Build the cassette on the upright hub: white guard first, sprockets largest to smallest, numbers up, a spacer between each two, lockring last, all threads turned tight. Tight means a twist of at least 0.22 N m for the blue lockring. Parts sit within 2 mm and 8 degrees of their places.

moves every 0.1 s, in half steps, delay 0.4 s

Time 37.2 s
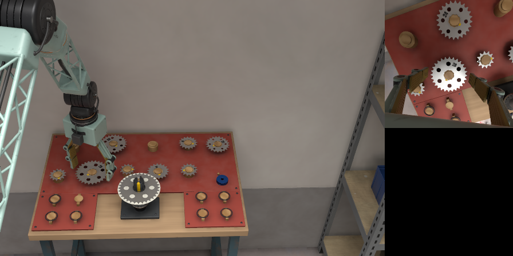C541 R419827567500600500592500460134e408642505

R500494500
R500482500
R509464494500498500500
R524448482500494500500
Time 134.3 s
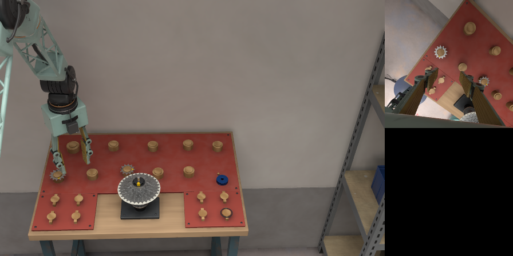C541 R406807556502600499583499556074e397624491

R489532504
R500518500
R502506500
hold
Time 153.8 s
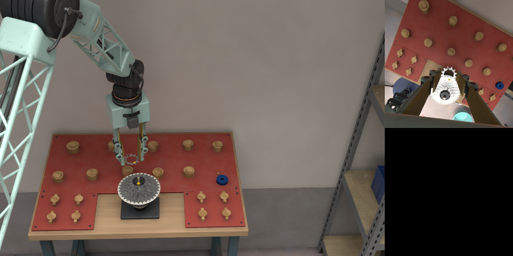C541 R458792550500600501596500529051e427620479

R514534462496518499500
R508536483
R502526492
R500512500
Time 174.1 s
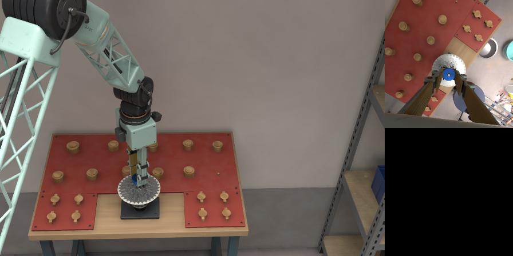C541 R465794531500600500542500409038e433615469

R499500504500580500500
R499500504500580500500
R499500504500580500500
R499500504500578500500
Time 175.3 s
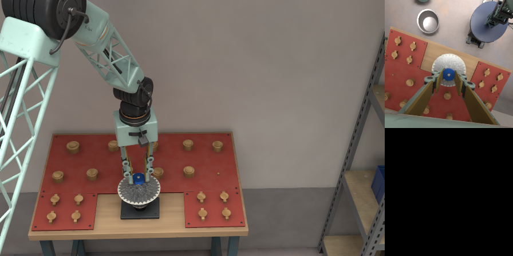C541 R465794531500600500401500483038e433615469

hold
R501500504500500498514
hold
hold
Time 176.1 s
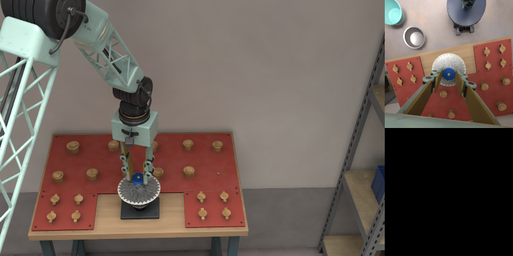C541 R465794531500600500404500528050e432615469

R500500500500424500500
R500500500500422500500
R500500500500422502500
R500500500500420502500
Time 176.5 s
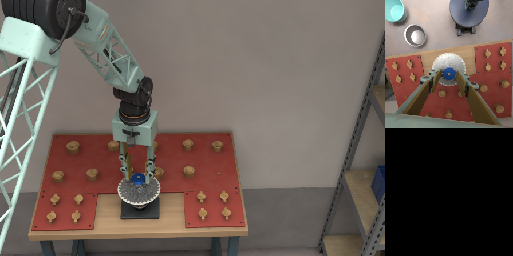C541 R465794531500600500402500518053e432615469

R500500500500422500500
R498500500500422500500
R500500500500420500500
R502500500500422500500
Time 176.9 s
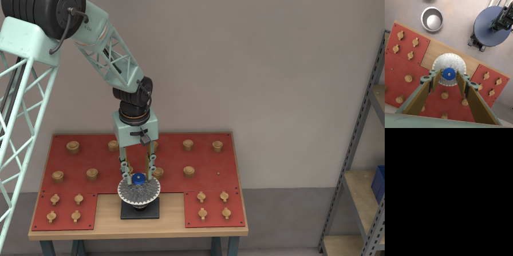C541 R465794531500600500409500459053e432615469

R500500500500422500500
R500500500500422500500
R500500500500422500500
R500500500500422500500
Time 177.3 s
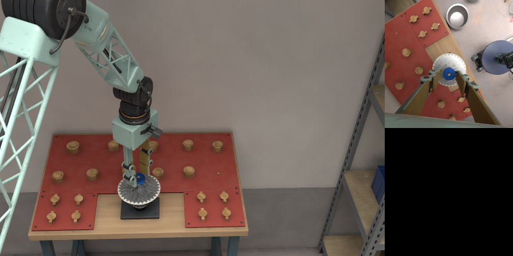C541 R465794531500600500449500414053e432615469

R500500500500422500500
R500500500500422500500
R500500500500422500500
R500500500500420500500
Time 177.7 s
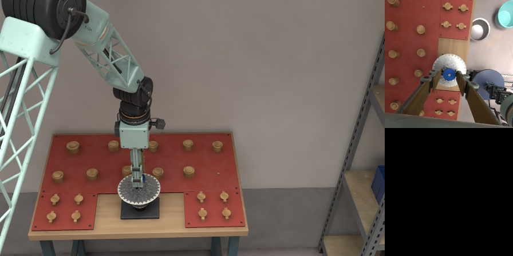C541 R465794531500600500508500400053e432615469

R500500500500422500500
R500500500500422500500
R500500500500422500500
R500500500500422500500
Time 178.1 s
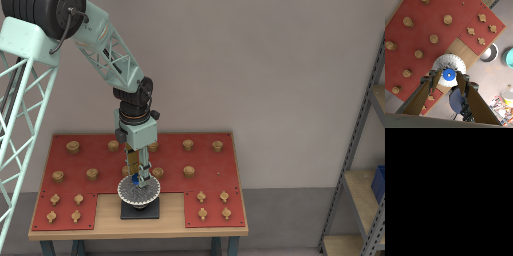C541 R465794531500600500563500423053e432615469

R500500500500422500500
R500500500500420500500
R500500500500422500500
R500500500500422500500
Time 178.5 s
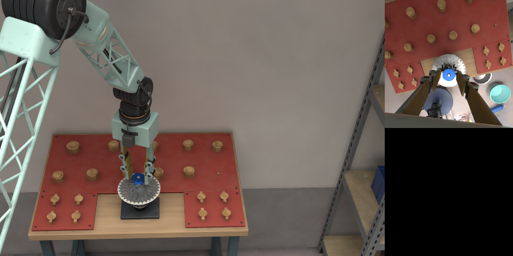C541 R465794531500600500596500473053e432615469

R500500500500422500500
R500500500500422500500
R500500500500422500500
R500500500500422500500
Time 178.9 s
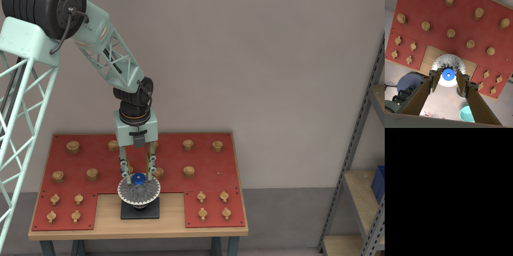C541 R465794531500600500594500533053e432615469

R500500500500430500477
R500500500500458500500
hold
hold
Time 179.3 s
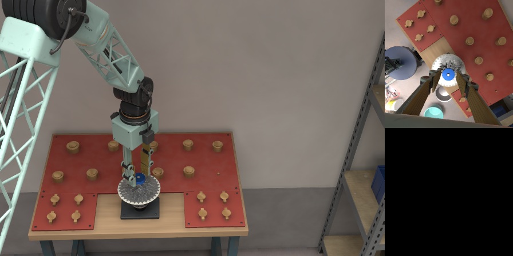C541 R465794531500600500558500582053e433615469

hold
hold
R502500502500508498500
R502500502500538500500
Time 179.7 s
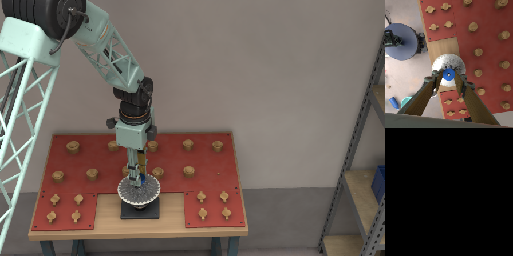C541 R464794531500600500527500596039e432615469

R502500502500568500500
R502500502500580498500
R502500502500580500500
R502500502500582500500
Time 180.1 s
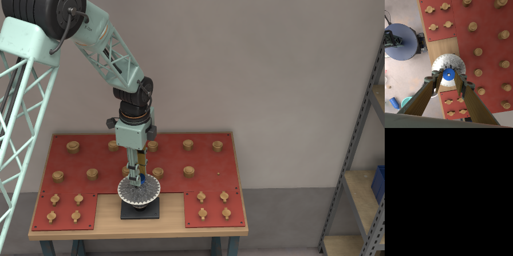C541 R464794531500600500529500596038e432615469

R502500502500582498500
R502500502500582500500
R502500502500582500500
R502500502500582498500
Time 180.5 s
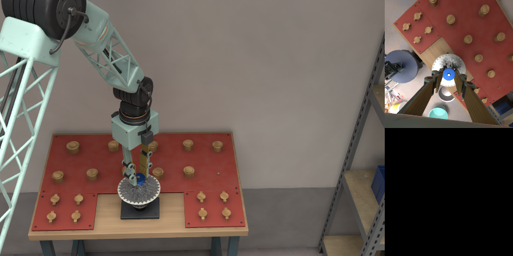C541 R464794531500600500575501566038e433615469

R502500502500580500500
R500500502500580500500
R500500502500582500500
R500500502500582500500
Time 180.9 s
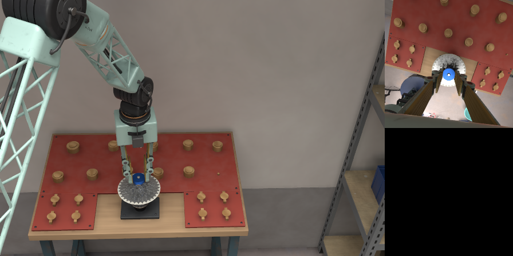C541 R464794531500600500599500511038e432615469

R500500502500582500500
R500500502500580500500
R500500502500580500500
R500500502500582500500
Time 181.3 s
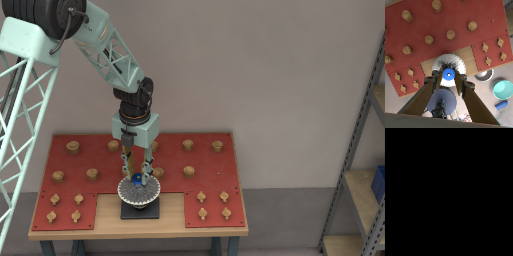C541 R465794531500600500588500452038e433615469

R500500502500582500500
R500500502500580500500
R500500502500582500500
R500500502500582500500
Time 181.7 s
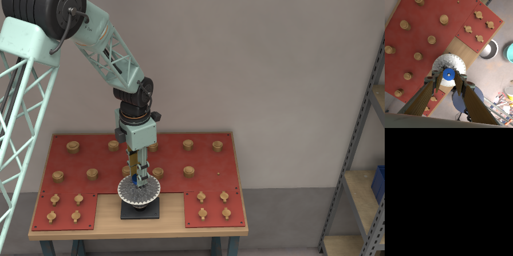C541 R465794531500600500544500410038e433615469

R499500504500580500500
R499500504500580500500
R499500504500582500500
R499500504500582500500
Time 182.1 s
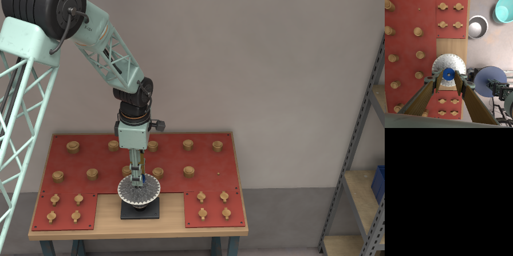C541 R465795531500600500484500401038e433615469

R499500504500580500500
R501500504500580500500
R501500504500582500500
R501500504500582500500
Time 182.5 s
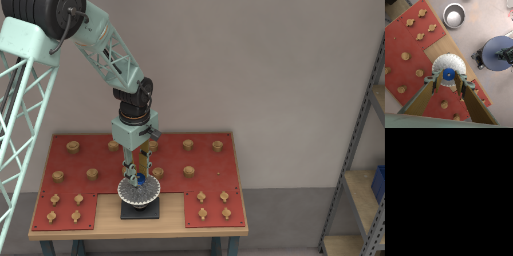C541 R465795531500600500430500428038e432615469

R501500504500582500500
R501500504500568500500
R501500504500536500500
R501500504500512500500
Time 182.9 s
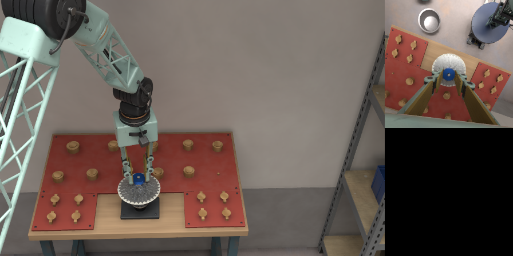C541 R464795531500600500402500481038e432615469

hold
hold
R501500504500502500514
hold
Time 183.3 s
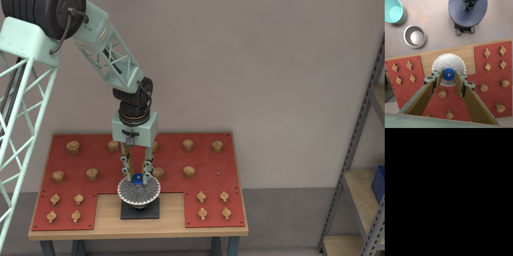C541 R464795531500600500404500526038e432615469

hold
R500500500
R500500500500488500500
R500500500500456500500
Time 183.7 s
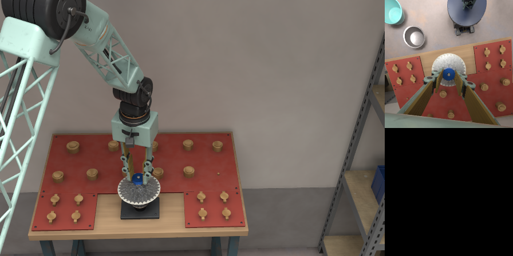C541 R465794531500600500404500527045e432615469

R500500500500432500500
R500500500500424500500
R500500500500422500500
R500500500500422500500
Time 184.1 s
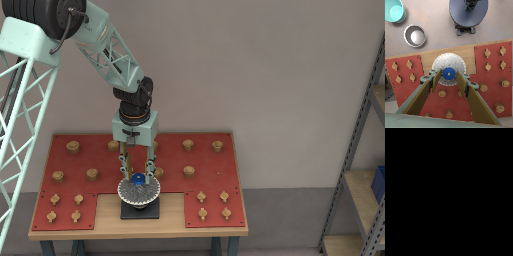C541 R465795531500600500402500519053e432615469

R500500500500422500500
R500500500500422500500
R500500500500422500500
R500500498500422500500
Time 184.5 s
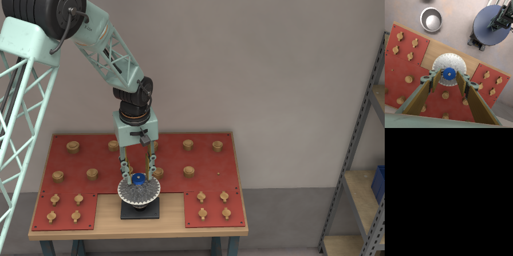C541 R465795531500600500408500461053e432615469

R500500498500424500500
R500500500500424500500
R500500500500422500500
R500500500500422500500
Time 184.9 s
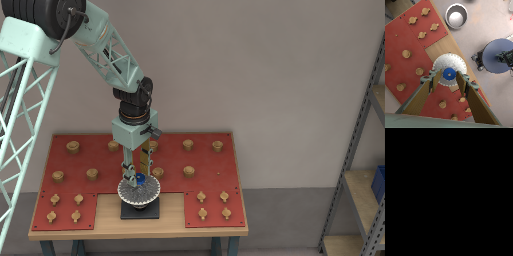C541 R465795531500600500447500416053e432615469

R500500500500422500500
R500500500500422500500
R500500500498424500500
R500500500498424500500
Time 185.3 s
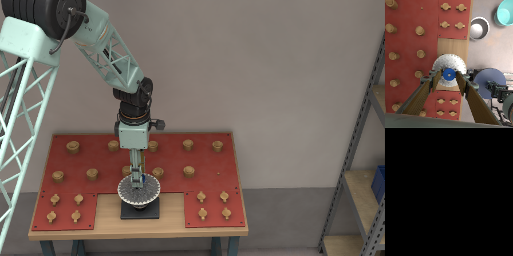C541 R465795531500600500504500400053e432615469

R500500502500422500500
R500500500500422500500
R500500500500424500500
R500502500500422500500
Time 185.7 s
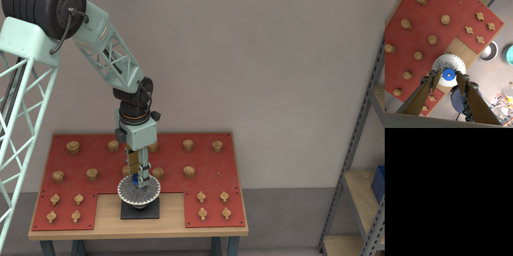C541 R465795531500600500560500420053e432615469

R500502500500422500500
R500500500500422500500
R500500500500424500500
R500500500500424500500
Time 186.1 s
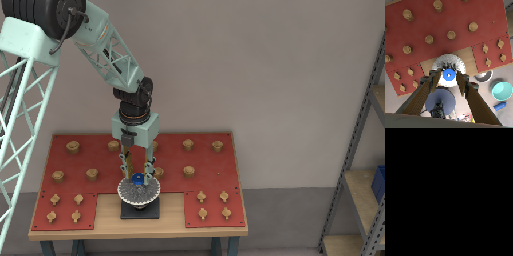C541 R465795531500600500595500468053e432615469

R500500500500436500477
R500500500500464500500
hold
R500500500
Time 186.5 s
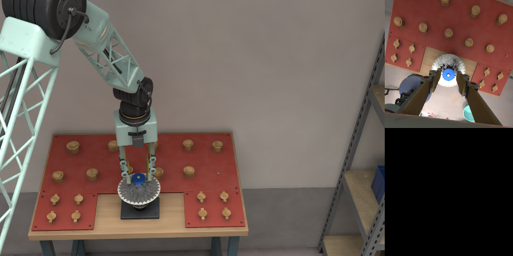C541 R465795531500600500596500527053e432615469

hold
hold
R502500500500514500500
R502500500500546500500
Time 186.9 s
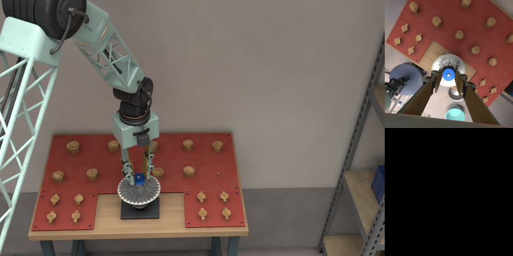C541 R464795531500600500587500549039e433615469

R502500500500572500500
R502500500500582500500
R502500500500582500500
R500500500500580500500
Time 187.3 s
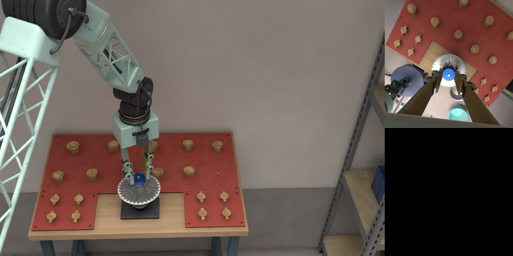C541 R464795531500600500591500541038e432615469

R500500500500580500500
R500500500500580500500
R500500500500580500500
R500500500500582500500
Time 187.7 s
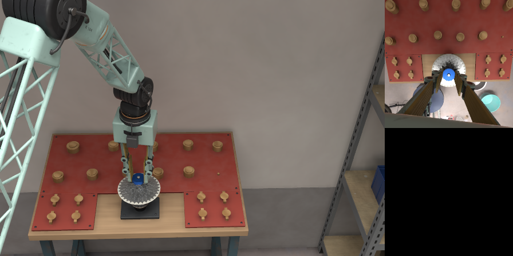C541 R465795531500600500598500480038e433615469

R500500502500582500500
R500500502500580500500
R500500502500580500500
R500500502500580500500
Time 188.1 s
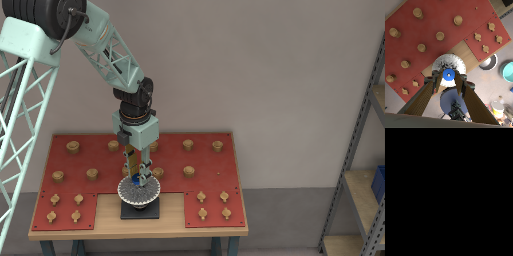C541 R465795531500600500568500427038e433615469

R500500502500580500500
R498500502500582500500
R499500504500582500500
R499500504500580500500
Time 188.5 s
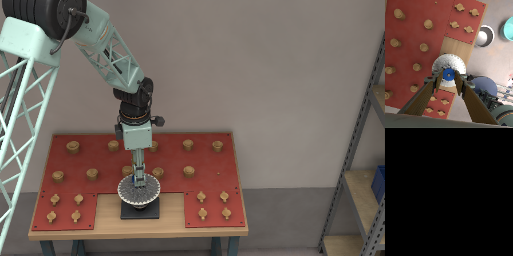C541 R465795531500600500512500401038e433615469

R499500504500578500500
R499500504500578500500
R499500504500578500500
R499500504500576500500
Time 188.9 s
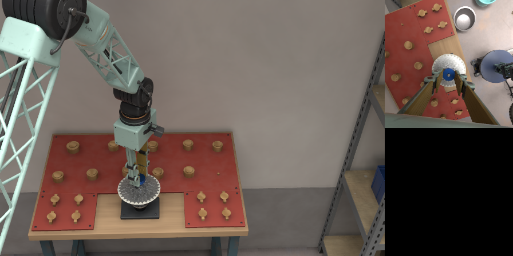C541 R465795531500600500451500413038e433615469

R499500504500578500500
R499500506500578500500
R501500506500574500500
R502500502502550500500
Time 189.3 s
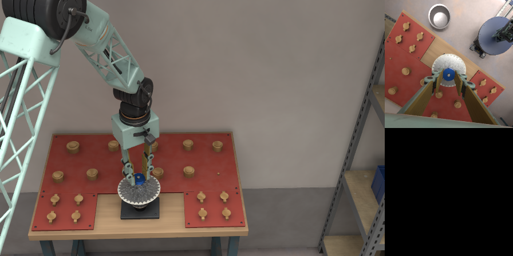C541 R465795531500600500410500455038e433615469

R500500498502522500500
hold
hold
R500500498500502498518
